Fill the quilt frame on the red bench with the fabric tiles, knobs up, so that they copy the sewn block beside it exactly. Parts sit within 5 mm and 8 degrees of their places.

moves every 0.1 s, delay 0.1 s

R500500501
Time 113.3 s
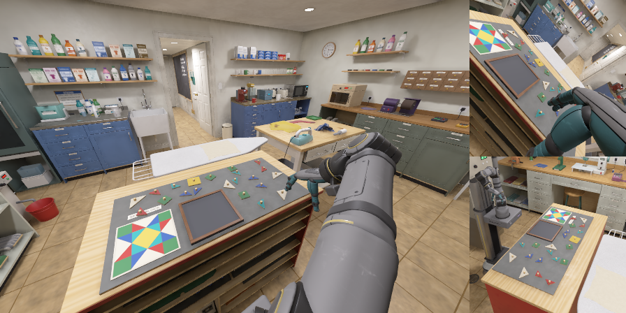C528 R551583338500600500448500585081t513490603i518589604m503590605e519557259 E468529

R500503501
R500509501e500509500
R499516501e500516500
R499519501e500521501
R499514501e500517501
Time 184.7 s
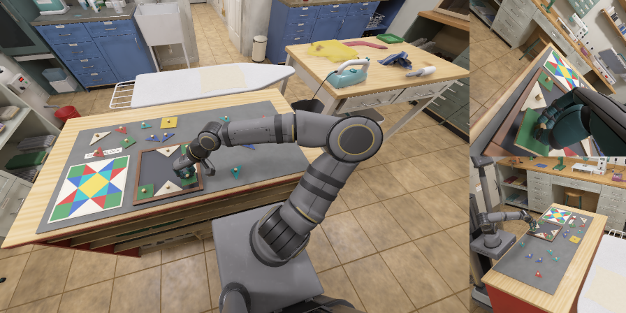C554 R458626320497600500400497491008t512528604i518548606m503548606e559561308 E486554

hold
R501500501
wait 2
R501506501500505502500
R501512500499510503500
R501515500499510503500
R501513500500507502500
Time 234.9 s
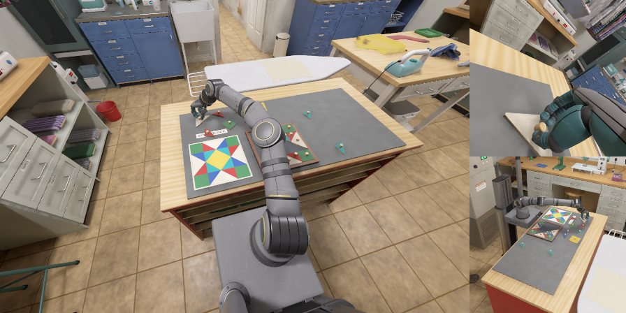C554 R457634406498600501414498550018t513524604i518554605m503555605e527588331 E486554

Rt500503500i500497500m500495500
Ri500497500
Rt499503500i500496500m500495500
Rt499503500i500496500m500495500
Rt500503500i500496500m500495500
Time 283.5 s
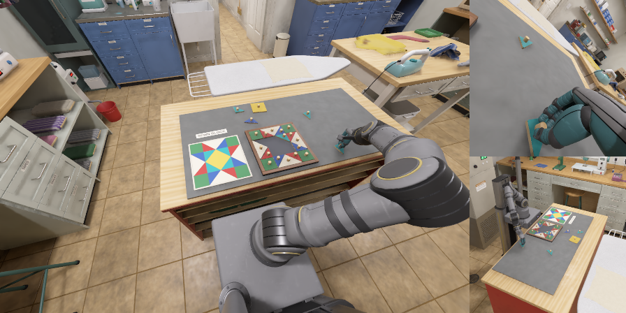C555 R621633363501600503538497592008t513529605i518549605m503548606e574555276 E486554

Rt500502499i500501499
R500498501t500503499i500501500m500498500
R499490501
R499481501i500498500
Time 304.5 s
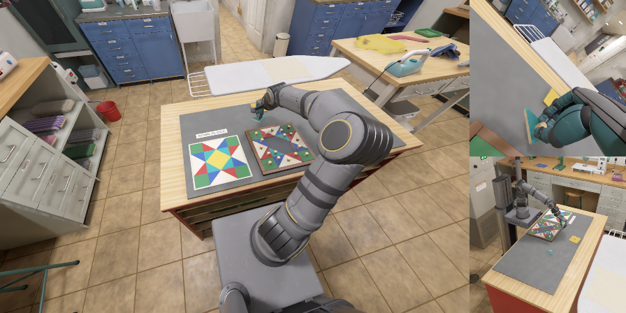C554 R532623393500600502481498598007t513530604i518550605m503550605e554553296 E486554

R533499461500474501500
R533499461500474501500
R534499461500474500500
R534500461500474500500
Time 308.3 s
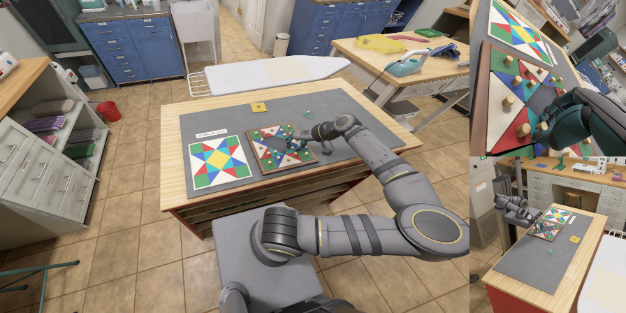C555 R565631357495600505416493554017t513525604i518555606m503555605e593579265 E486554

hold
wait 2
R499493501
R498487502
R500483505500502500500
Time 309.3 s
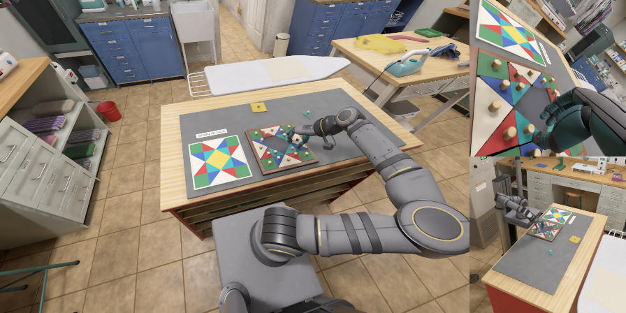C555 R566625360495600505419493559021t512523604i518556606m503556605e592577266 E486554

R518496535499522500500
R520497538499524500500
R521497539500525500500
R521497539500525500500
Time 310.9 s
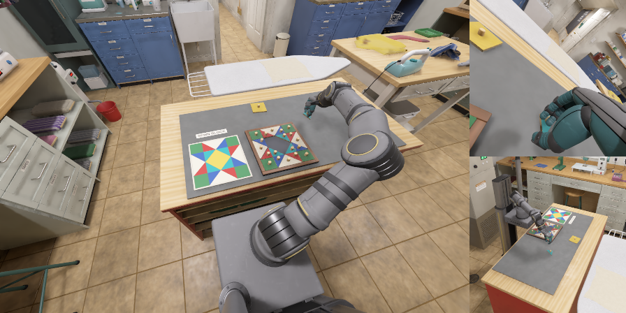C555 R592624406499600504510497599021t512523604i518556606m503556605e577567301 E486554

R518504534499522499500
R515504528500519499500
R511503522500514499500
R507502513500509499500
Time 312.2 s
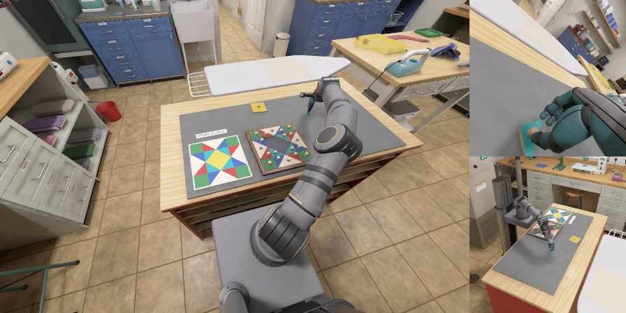C554 R598630417501600503539497592021t512523604i518556606m503556605e568579315 E486554

R500511500t500502500m500498500
R500506500t500502500i500498500m500499500
Rt500499500i500499500m500499500
Rt500499500
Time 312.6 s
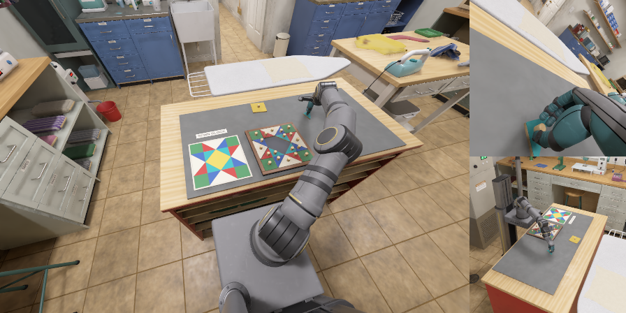C554 R598634417501600503539497592017t513525604i518554606m503555605e568580315 E486554

Rt500502500i500496500m500497500
Rt500505500i500494500m500495500
Ri500494500m500495500
Rt500505500i500493500m500495500
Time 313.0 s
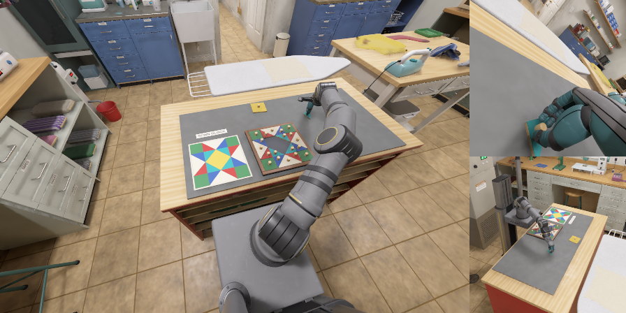C554 R598634417501600503539497592013t513526604i518551606m503552605e568580315 E486554

Rt500501500m500495500
Rt500499500i500499499
R500499500t500503499i499497498m500500499
R500491500
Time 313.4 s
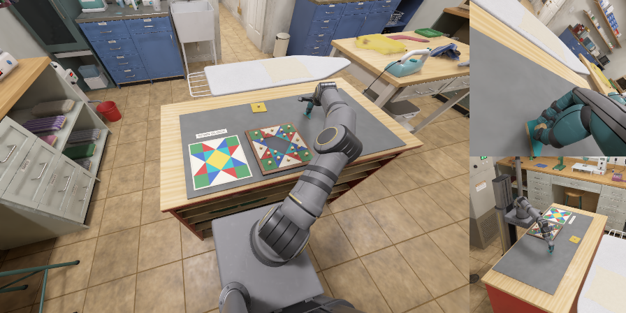C554 R598634417501600503539497592007t512527605i518547606m503547606e568580315 E486554

R499482499
R494474496500501500500i500498500
R488471491500502500500
R477477482500503500500
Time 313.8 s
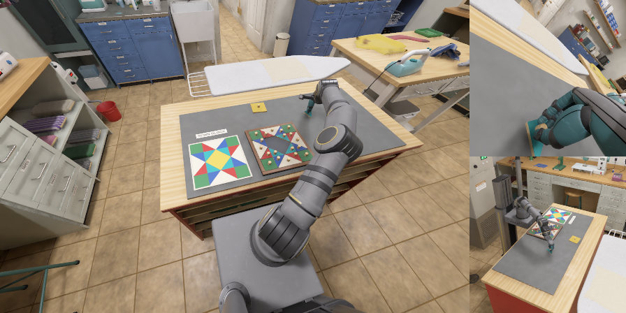C554 R597630417501600503539497592007t512528605i518547606m503549605e568579315 E486554

R467484473500505500500
R456490463500506500500e480451465
R448494456500507501500
R444497452499508501500
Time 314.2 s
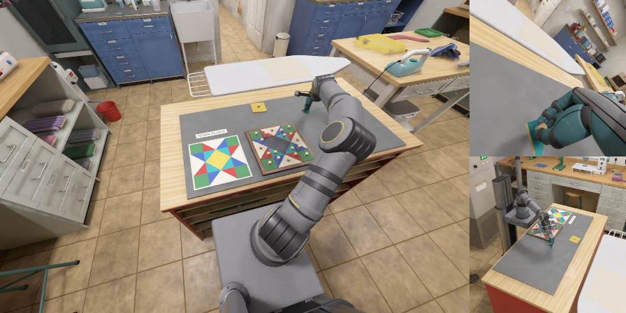C554 R589624410502600503543497590007t512528605i518547606m503549605e564567308 E486554

R442499450499509501500
R441501450499509500500
R441501450499509500500
R441502450499508500500
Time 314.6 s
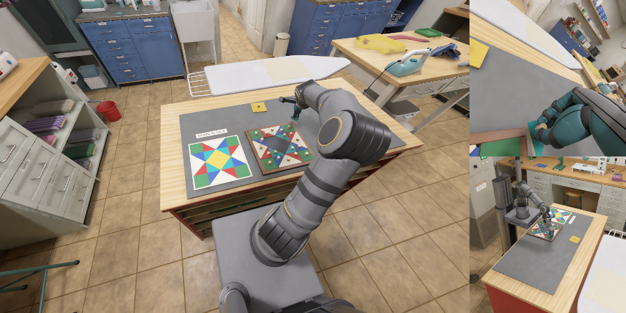C555 R573622397501600503550497586007t512528605i518547606m503549605e554551298 E486554

R442503451499508501500
R445504453499508501500
R449504458499508500500
R458503465499506500500
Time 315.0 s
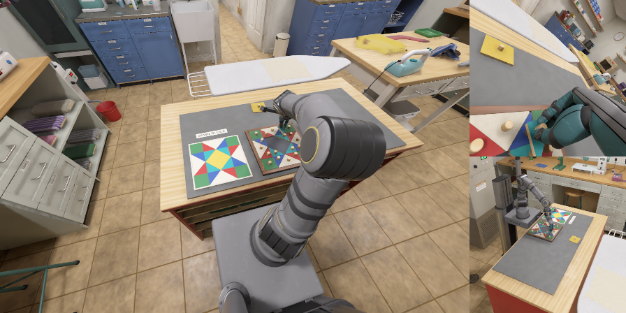C555 R555622382501600503558497582007t512528605i518547606m503549605e540544286 E486554

R467502474499504500500
R480502484
R490501492
hold
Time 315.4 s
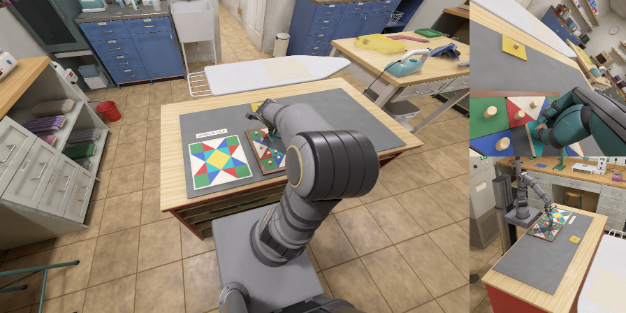C555 R544623372502600502562497578007t512528605i518547606m503549605e533542279 E486554

hold
hold
R500500501500501500500
hold
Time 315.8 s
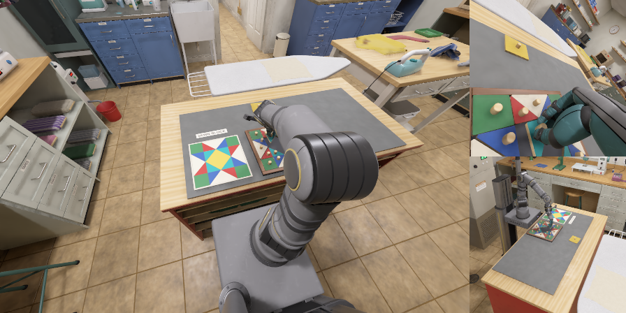C555 R542623371502600502562497578007t512528605i518547606m503549605e532542278 E486554

hold
hold
R501506501501501504500
R502512501502501507500
R502517501502501507500
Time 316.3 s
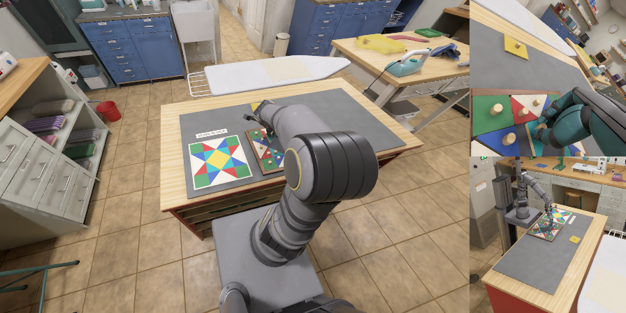C555 R542623372501600502563497577007t512528605i518547606m503549605e533542279 E486554

R500518501
R498514501
R496510502
R495506502
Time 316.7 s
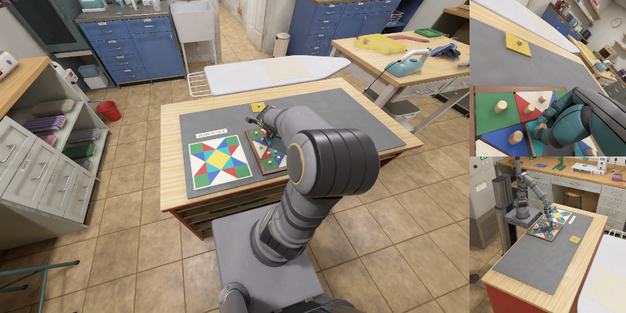C555 R542629372495600504564500577007t512528605i518547606m503549605e534542280 E486554

Rt501502499
R498502501t500501500i500499500
Rt500499500i500501500m500501500
Rt500499500i500502500m500502500
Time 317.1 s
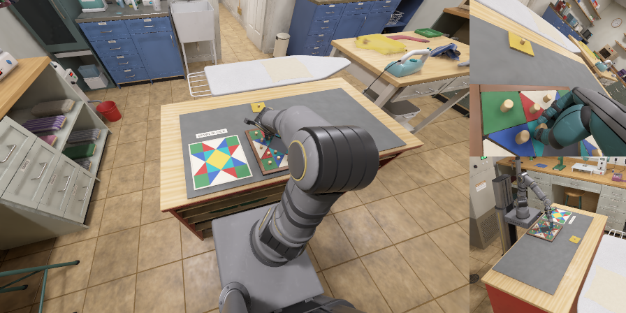C555 R541630372495600504564500577008t512528605i518547606m503549605e535542282 E486554

Rt500498500i500503500m500503500
Rt500497500i500503500m500503500
Rt500494500i500508500m500506500
Rt501496500i500507499
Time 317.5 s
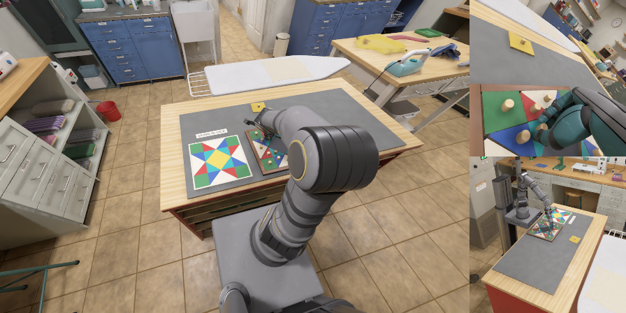C555 R541630372495600504564500577012t512526605i518550606m503552605e535542282 E486554

Rt501498500
hold
hold
hold
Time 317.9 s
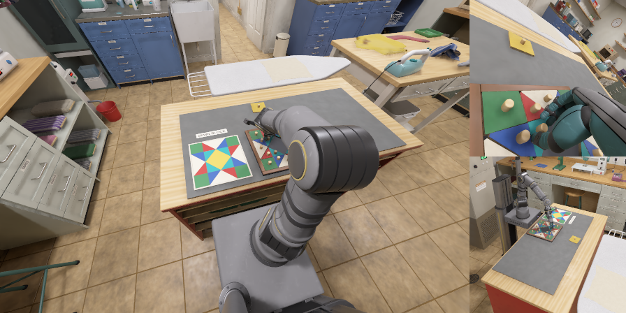C555 R541630372495600504564500577022t513522605i518556605m503557605e535542282 E486554

R500493500
R500487501
R499483507500499500500
R499483516500496500500
R498487529500493499500
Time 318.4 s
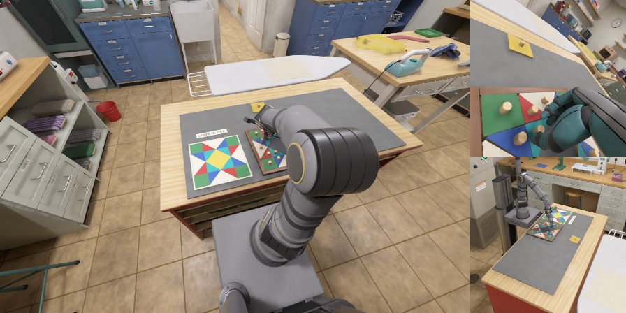C555 R541628372495600504564500577022t513522605i518556605m503557605e534542280 E486554

R497490542500489499500e522507531
R495492556500486498500e530513543
R495494566500483498500e534520552
R494496572501481498500e533528557
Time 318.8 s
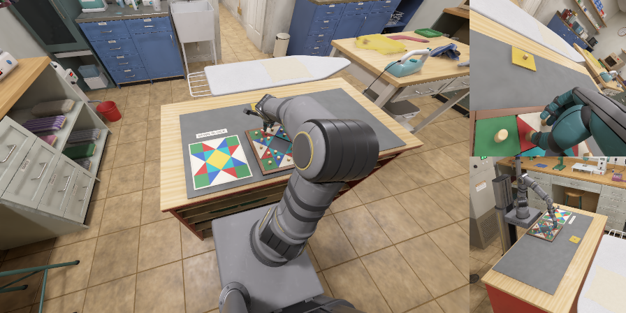C555 R540624383496600503556500583022t513522605i518556605m503557605e539544288 E486554

R494498575501480498500
R494500576501480498500
R494502576501480498500
R495505571501481497500
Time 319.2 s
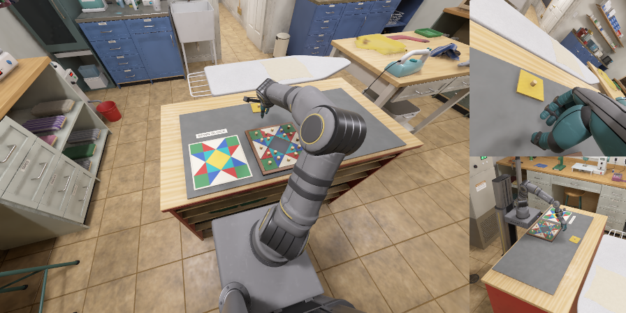C555 R538623406498600502538499593022t513522605i518557605m503557605e549554306 E486554

R495506565501483497500
R496506553501486498500
R497505541501489499500
R498503526501493499500
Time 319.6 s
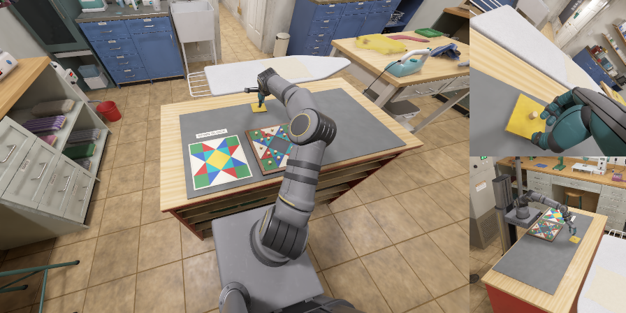C554 R535626424500600502520498598022t513522605i518557605m503557605e548572321 E486554

hold
hold
hold
hold
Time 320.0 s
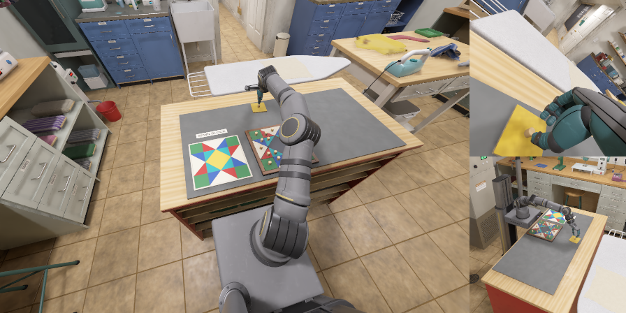C554 R534627431500600502514498599022t513522605i518557605m503557605e546579326 E486554

hold
hold
hold
R501500499
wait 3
R500499500
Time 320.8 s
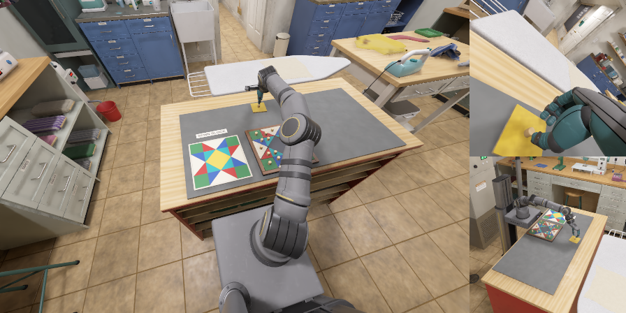C554 R535627431501600503514497599022t513522605i518557605m503557605e546579326 E486554

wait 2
R500506500
R500513501
R500518501
R500519501t500502500i500498500m501498500
R499515500t500504499i500499500m501500500
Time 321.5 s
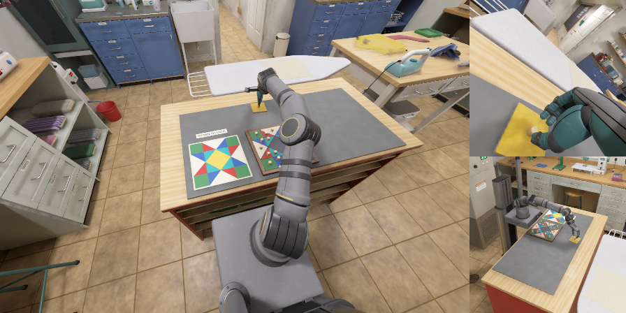C554 R535630431501600503514497599022t513522605i518557605m503557605e546580326 E486554

R500511500
Rt500501500m499500500
Rt500501500i500499500m500499500
R500501500m500499500
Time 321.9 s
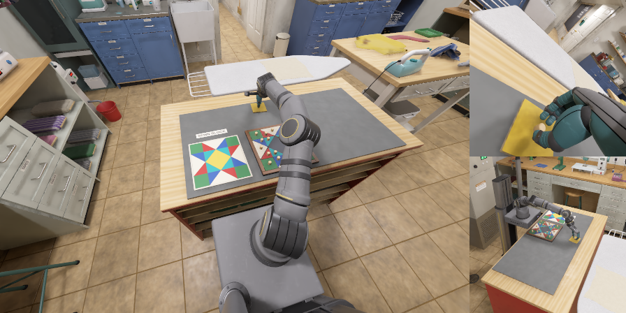C554 R534634431500600503514497599018t513525604i518555605m504556605e546580326 E486554

Rm500498500
Rt500503500i500496500m500495500
Rt500503500i500496500
Rt500503500i500495500m500495500
Rt500503500i500495500m500495500
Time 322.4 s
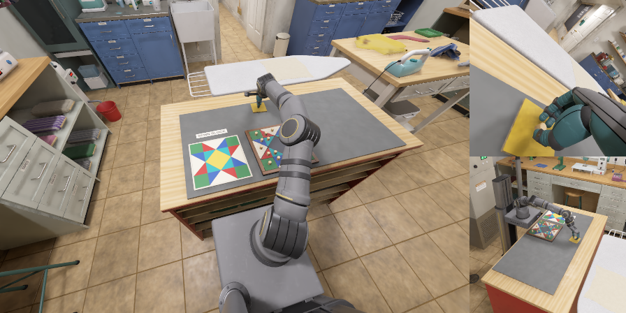C554 R534634431501600503514497599012t513527604i518552605m504552605e546581326 E486554

Rt500503500i500495500m500495500
Rt500499500i500495500m500499500
Rt500501499i500499499
R501498500t500502499m500500499
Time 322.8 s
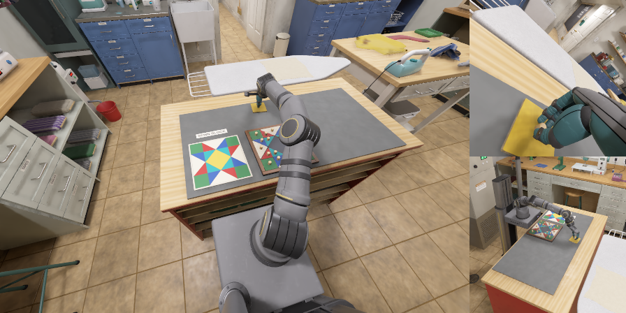C554 R534634431501600503514497599007t513528605i518548606m503548606e546581326 E486554

R501491500
R501481499
R502474493500501500500
R503472485500504500500e507479487
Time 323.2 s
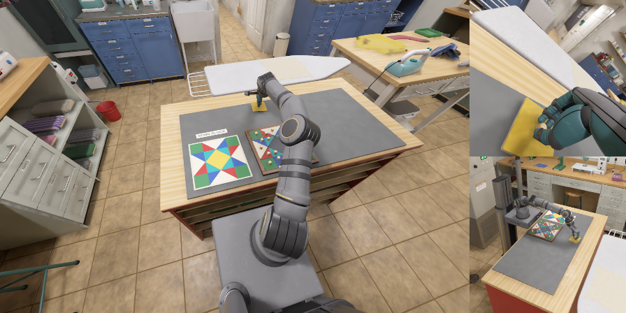C554 R535632431501600503514497599008t513528604i518548605m503549605e546580326 E486554

R506477473500507500500
R509484461500511500500
R513490448500514500500
R516494438499517500500
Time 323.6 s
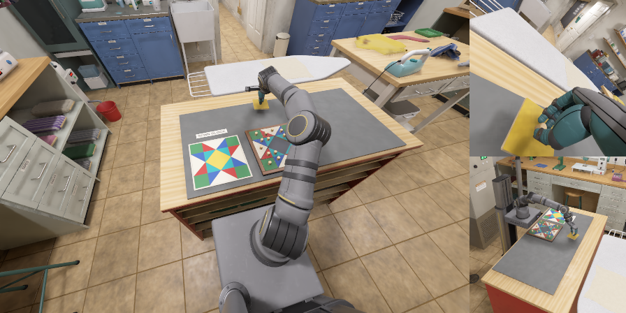C554 R536625425501600503520497598008t513528604i518548605m503549605e549572320 E486554

R518497431499519500500
R519499429499520501500
R519500428499520501500
R519501429499520500500
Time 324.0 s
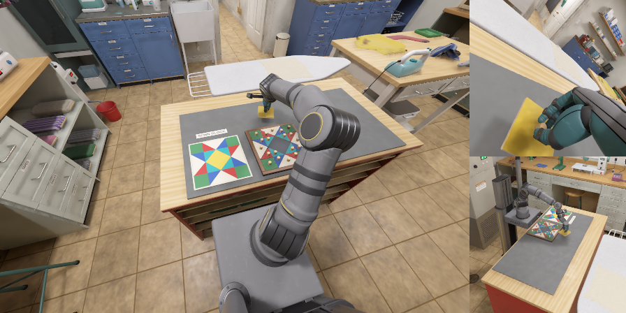C554 R541623405501600503538497593008t513528604i518548605m503549605e547555304 E486554

R519502429499520500500
R518503430499520500500
R517504433499519500500
R516504439499517500500
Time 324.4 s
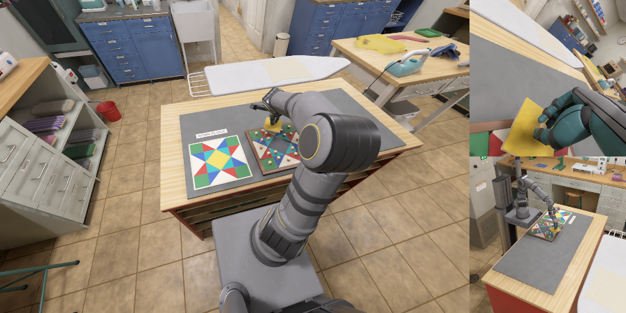C555 R548622385501600503556497583008t513528604i518548605m503549605e541544289 E486554

R513503450499514500500
R510502462499511500500
R507501476499507500500
R503501488499504500500
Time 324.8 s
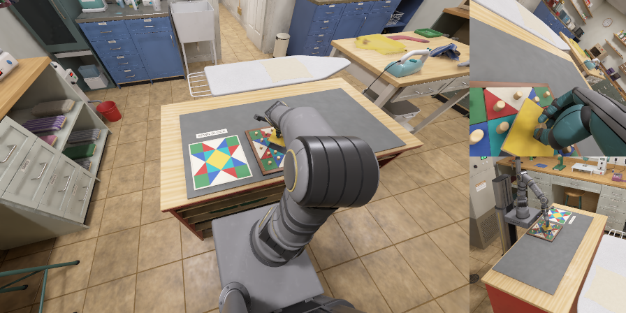C555 R553623368502600503569497572008t513528604i518548605m503549605e531542276 E486554

R501500496
hold
hold
hold
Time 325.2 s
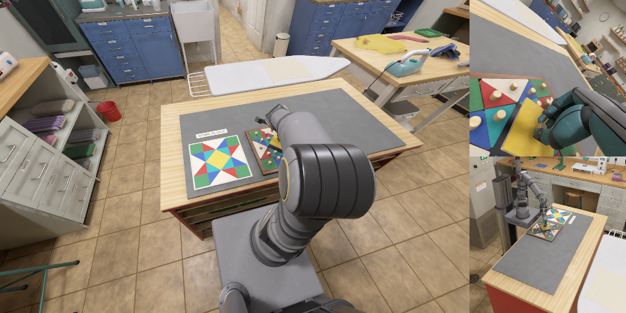C555 R553623364502600502571497570008t513528604i518548605m503549605e529542273 E486554

hold
hold
R500500502
hold
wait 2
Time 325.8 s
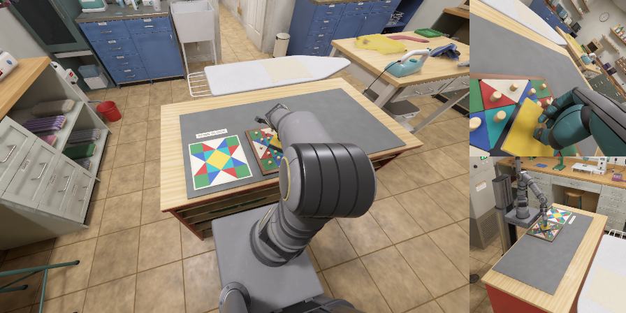C555 R553623365502600502571497570008t513528604i518548605m503549605e530542274 E486554

hold
R500507501498499500500
R500513501497498500500
R500515501497498500500
R500513501
